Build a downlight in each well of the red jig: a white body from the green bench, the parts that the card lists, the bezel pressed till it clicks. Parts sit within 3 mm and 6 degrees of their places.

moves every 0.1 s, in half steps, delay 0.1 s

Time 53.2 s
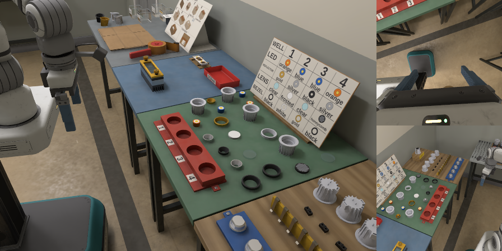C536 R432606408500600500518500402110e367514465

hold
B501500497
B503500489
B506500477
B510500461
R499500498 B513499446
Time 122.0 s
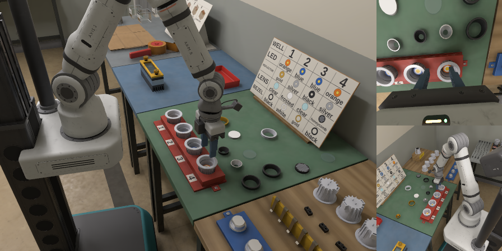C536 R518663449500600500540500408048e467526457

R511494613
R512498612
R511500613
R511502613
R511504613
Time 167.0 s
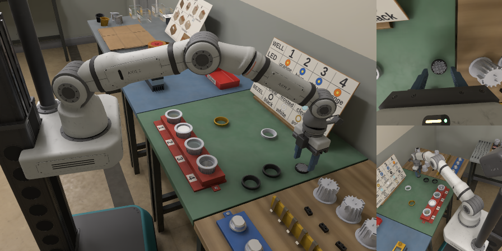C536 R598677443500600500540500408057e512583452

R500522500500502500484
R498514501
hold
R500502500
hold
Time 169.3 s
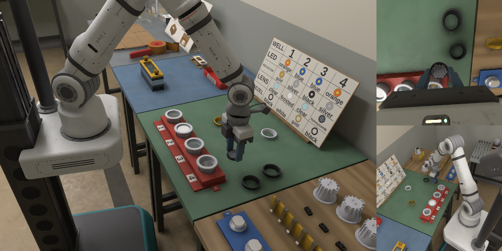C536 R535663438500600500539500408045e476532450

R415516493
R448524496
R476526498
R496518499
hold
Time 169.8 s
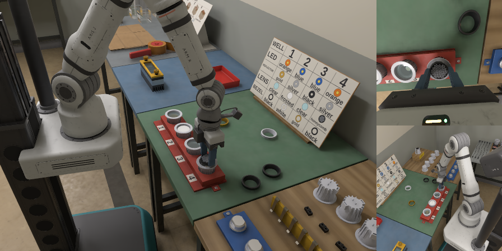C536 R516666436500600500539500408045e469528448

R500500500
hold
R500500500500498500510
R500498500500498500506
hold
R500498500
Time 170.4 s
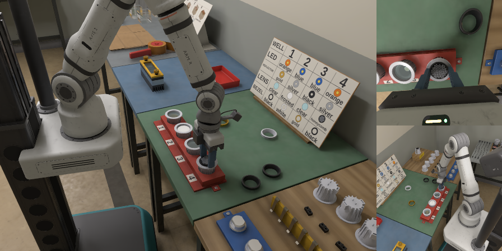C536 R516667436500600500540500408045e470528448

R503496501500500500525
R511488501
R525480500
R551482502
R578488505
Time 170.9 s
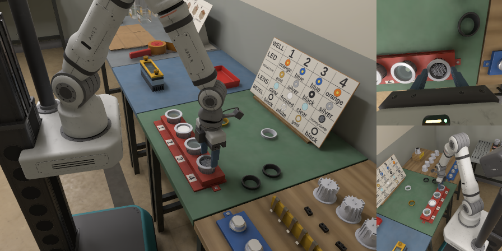C536 R519665436500600500540500408064e469528448

R597496505
R605502505
R605508505
R605514505
R605520505
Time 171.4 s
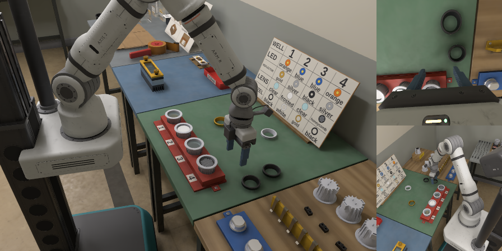C536 R542664437499600500540501408070e481536449

R603524505
R594530504
R580532505
R556532502
R532528502
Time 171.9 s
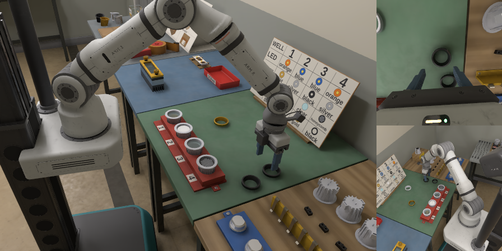C536 R566671439499600500540501408070e496552449

hold
R502504499
hold
hold
R500500500
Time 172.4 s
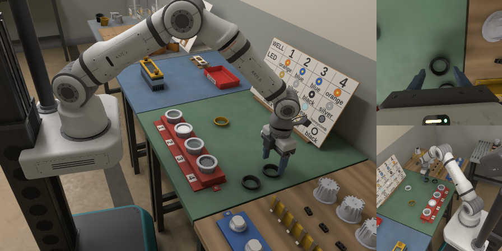C536 R571675439500600500540501408070e499557449

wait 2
R500512500
R499526498
R499530498
R499524498500502500483
R500514500
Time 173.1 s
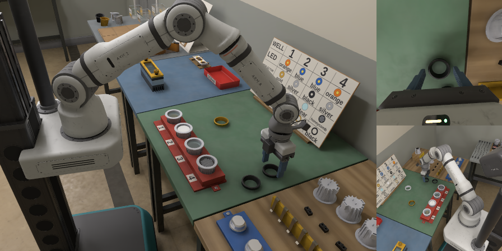C536 R571679439500600500540501408070e501559449

hold
hold
R500500500
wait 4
R492488507
R479474518
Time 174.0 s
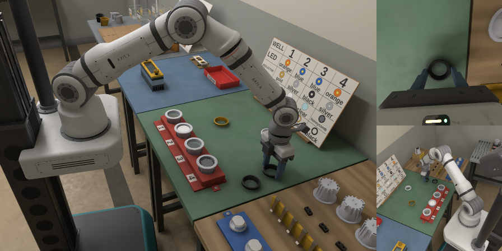C536 R571681439500600500539501408059e501560449

R457460536
R436458549
R422460562
R415466569
R412470570
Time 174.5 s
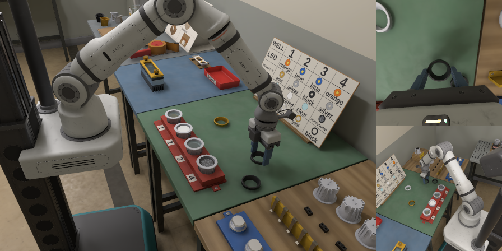C536 R559672448500600500539500408059e493548454

R412472570
R412474570
R412476572
R410480572
R410480572
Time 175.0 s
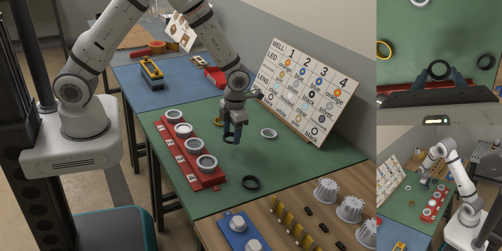C536 R536665466500600500539500408059e479533464

R410482572
R412484572
R410488572
R410488571
R410492572
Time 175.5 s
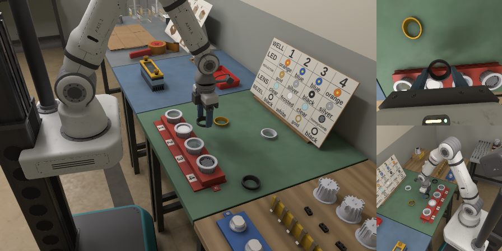C536 R514661484500600500539500408059e464524473

R410496572
R415502569
R424508562
R445516544
R469520527
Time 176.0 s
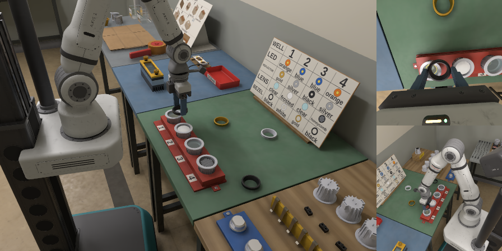C536 R492661501500600500539500408059e452520481

R487514513
hold
hold
hold
R502500499
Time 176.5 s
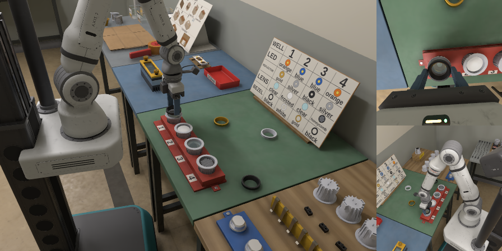C536 R487663505500600500539500408059e452521484

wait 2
R500508500
R497516499
R497518499
R498512501
R500506500
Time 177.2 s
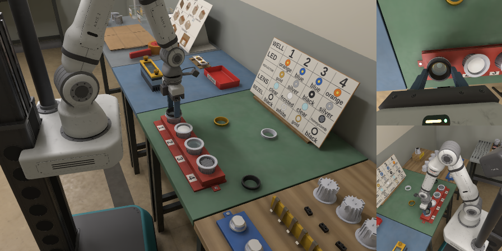C536 R487666504500600500539500408059e454522485

R502502499
R504502499
hold
hold
hold
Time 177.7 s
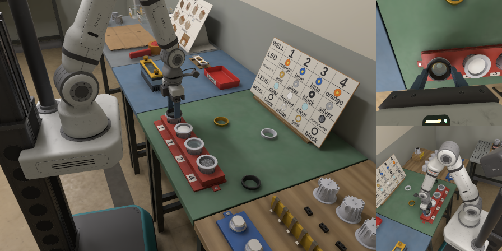C536 R487666504500600500539500408059e455522485

R500502500500498500510
R500500500500498500505
hold
hold
R500492500
R500486500
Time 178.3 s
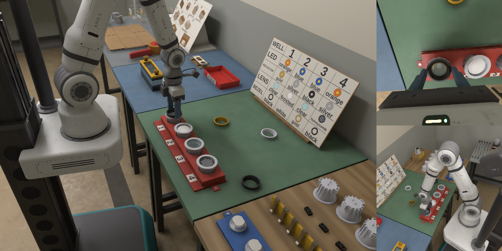C536 R487666504500600500540500408064e455522485

R502488499
R500494500500502500484
R500496500
R500496500500500500500
hold
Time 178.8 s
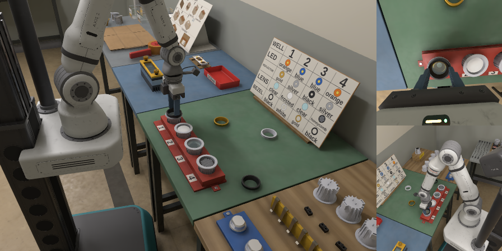C536 R487664504500600500539500408048e453521484

hold
R500510500
R500520500
R500524500
R500528500
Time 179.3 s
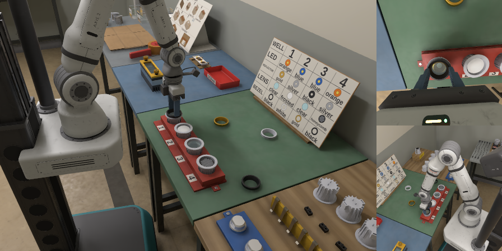C536 R488665504500600500539500408048e454522485

hold
R500530500
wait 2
R500514500
R502498499500500500522
R512486498
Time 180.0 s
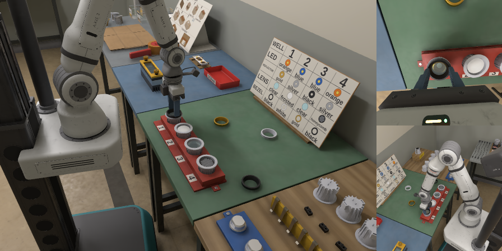C536 R488665504500600500539500408048e454522485

R526476495
R556474492
R584478486
R604488482
R609494480
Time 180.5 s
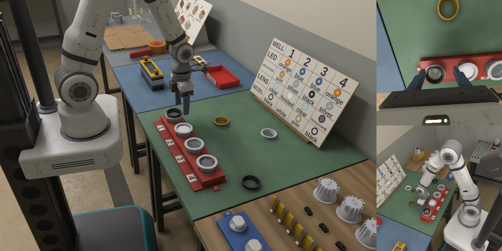C536 R498661503500600500539500408070e456522482

R612500481
R612504481
R612506481
R612508481
R610512482
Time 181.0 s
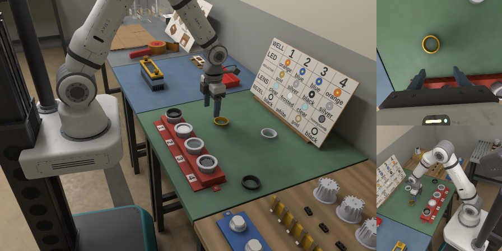C536 R526661498499600500539501408070e471529480

R610514482
R610516482
R610518482
R610522482
R608526483
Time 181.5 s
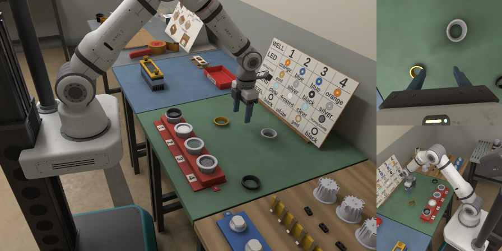C536 R554665494499600500539501408070e487543478

R600532483
R586536486
R560534490
R534528495
R514516497
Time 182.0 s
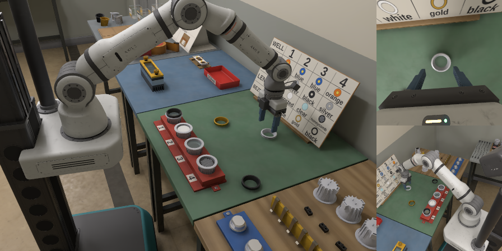C536 R578673490499600500539501408070e502561477

hold
hold
hold
hold
R500512500
R500524500
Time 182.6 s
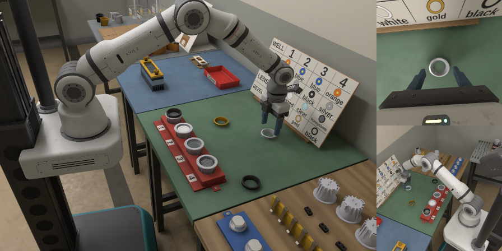C536 R579675490500600500539500408070e503564476

R499530498
R499526498500500500483
R500516500
hold
hold
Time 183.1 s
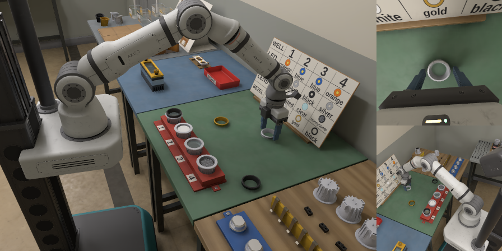C536 R579681490500600500539500408066e505567477

R497500499
hold
hold
R500500500
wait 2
R489486499
R476470498
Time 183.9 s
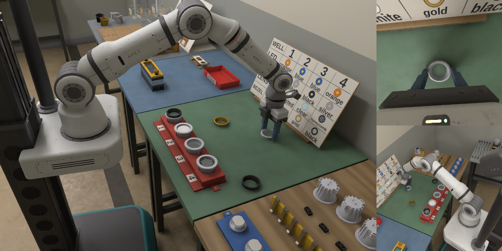C536 R579681490500600500539500408057e505567477

R447456494
R422454493
R402454491
R393458490
R389464489
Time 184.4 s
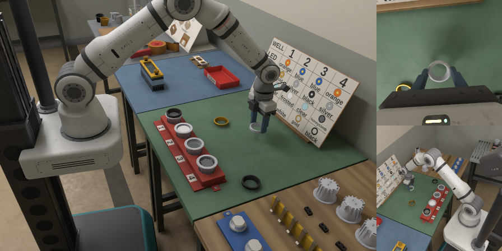C536 R565671488501600500539500408057e495551476

R387470490
R387472490
R387474490
R385478490
R385482490
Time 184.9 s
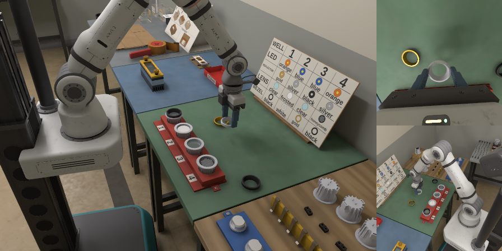C536 R536663485501600500539500408057e477533474

R384486488
R386490488
R391498490
R402506491
R430516494
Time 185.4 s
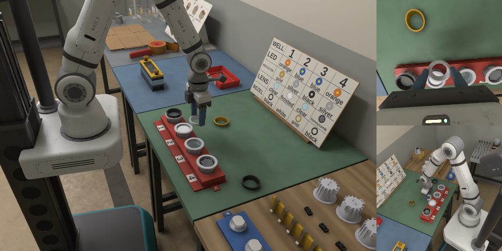C536 R507660482500600500539500408057e460522472

R460520494
R485516499
R496506499
hold
hold
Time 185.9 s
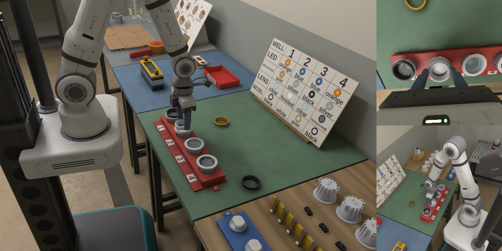C536 R497664481500600500539500408057e457521472

hold
R501508502
R501514502
R501518502
R501514502
